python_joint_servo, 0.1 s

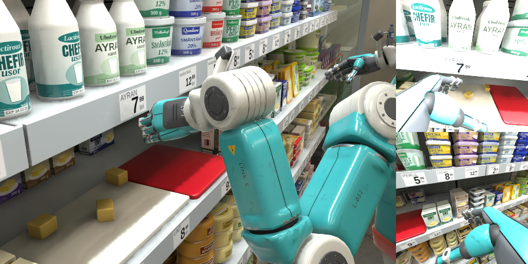R joints 59 44 -35 100 -101 62 -120, 407 -79 209, 0 82 -57, 100 0 -1, 63, tips 10 -8 81, 14 69 82, 3 70 83, -8 70 80, -19 69 68. L joints -36 37 110 131 87 -93 68, 131 388 238, 78 -32 -53, -36 -93 2, 63, tips 10 8 81, 14 -69 82, 3 -70 83, -8 -70 80, -19 -69 68. Torso joints 656. Camera -401 533 421, 89 -30 -34, -32 -95 0
right.servo_j([1.036, 0.764, -0.607, 1.741, -1.768, 1.077, -2.098])
right.gripper.move(0.063)
right.move_thumb(0.010, -0.008, 0.081)
right.move_index(0.014, 0.069, 0.082)
right.move_middle(0.003, 0.070, 0.083)
right.move_ring(-0.008, 0.070, 0.080)
right.move_little(-0.019, 0.069, 0.068)
left.servo_j([-0.621, 0.648, 1.920, 2.286, 1.523, -1.625, 1.186])
left.gripper.move(0.063)
left.move_thumb(0.010, 0.008, 0.081)
left.move_index(0.014, -0.069, 0.082)
left.move_middle(0.003, -0.070, 0.083)
left.move_ring(-0.008, -0.070, 0.080)
left.move_little(-0.019, -0.069, 0.068)
torso.move(0.656)

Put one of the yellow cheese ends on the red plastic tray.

right.servo_j([1.065, 0.772, -0.624, 1.740, -1.756, 1.077, -2.087])
left.servo_j([-0.624, 0.671, 1.936, 2.276, 1.529, -1.638, 1.199])
torso.move(0.632)
